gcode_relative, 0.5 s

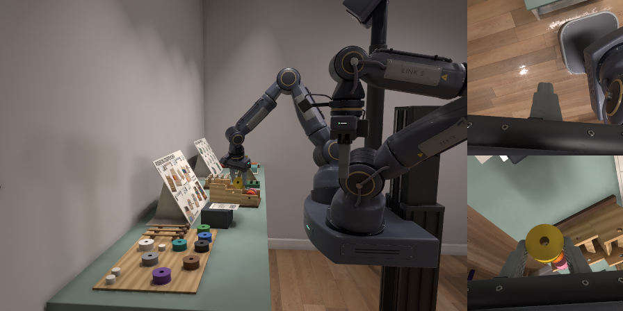R 430 -326 151, -5 -36 -93, 87 -47 13, 49. L 152 363 322, 0 0 -100, -34 -94 0, 0. Base. Camera 325 1040 444, 9 -99 -13, -100 -9 0

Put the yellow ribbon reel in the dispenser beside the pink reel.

T1 G91 G1 X-35.1 Y-129.3 Z-29.3 A-16.0 B7.1 C13.6 S38.7
T2 G91 G1 X-0.2 Y-0.3 Z0.1 A0.0 B0.0 C0.0 S0.4
